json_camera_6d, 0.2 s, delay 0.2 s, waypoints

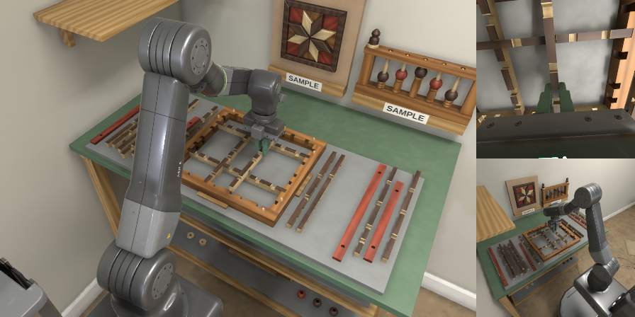R 72 -23 1133, 0 74 68, 85 35 -38, 11. Base. Camera 1661, -1 -72 -69
{"arm": {"position": [0.072, -0.023, 1.133], "rotation": [0.520, -0.577, 0.630, 0.854, 0.354, -0.381], "gripper": 0.011}, "base": [0.000, 0.000, 0.000]}

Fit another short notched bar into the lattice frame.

{"arm": {"position": [0.073, -0.019, 1.137], "rotation": [0.520, -0.577, 0.630, 0.854, 0.354, -0.381], "gripper": 0.000}, "base": [0.000, 0.000, 0.000]}
